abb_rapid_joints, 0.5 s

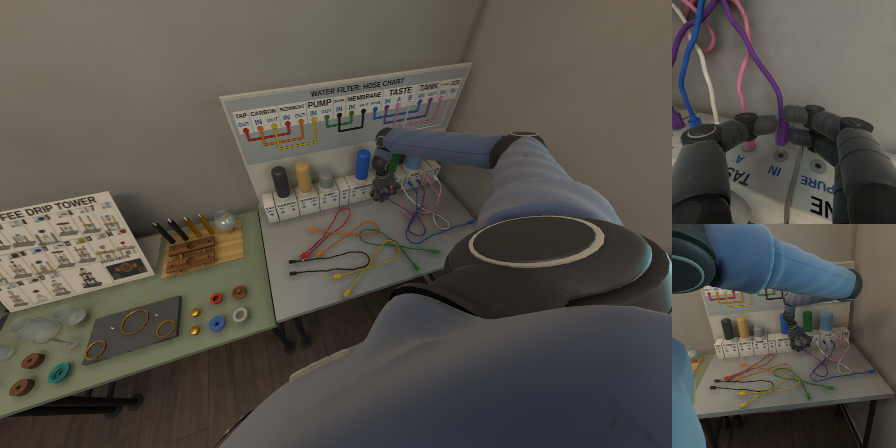R joints 48 66 -66 82 -76 -33 30, 668 -737 52, 1 -32 -95, 31 90 -31, 6, tips 0 -18 159, 15 6 160, -15 15 160. Torso joints 873. Base. Head -34 52. Camera 117 -53 901, 51 -35 -79, -57 -82 0
MoveAbsJ [47.6,65.9,-65.9,81.8,-75.5,-32.6,29.6], vmax, fine, tool0;
g_MoveTo 6.3;
Set_thumb [0.0,-18.2,158.9];
Set_index [15.2,6.3,160.1];
Set_middle [-15.2,14.8,159.9];
Set_torso [872.7];
Set_base [0.0,0.0,0.0];
Set_head [-34.4,51.6];

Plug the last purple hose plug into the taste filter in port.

MoveAbsJ [49.0,64.6,-66.2,79.0,-76.9,-32.1,25.9], vmax, fine, tool0;
g_MoveTo 0.0;
Set_thumb [0.0,-6.9,153.4];
Set_index [15.2,-1.9,155.6];
Set_middle [-15.2,5.8,155.8];
